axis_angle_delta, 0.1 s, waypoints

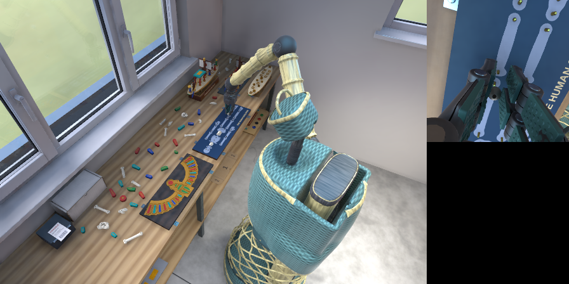R 706 -435 54, 0 0 -100, -98 -21 -1, 16. Base. Camera -178 785 1348, 44 -52 -73, -76 -65 1

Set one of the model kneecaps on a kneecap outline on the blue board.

position: 0.0 0.1 -1.5; rotation: -0.73 0.23 0.64 0.4; gripper: 1.2
base: 0.0 0.0 0.0
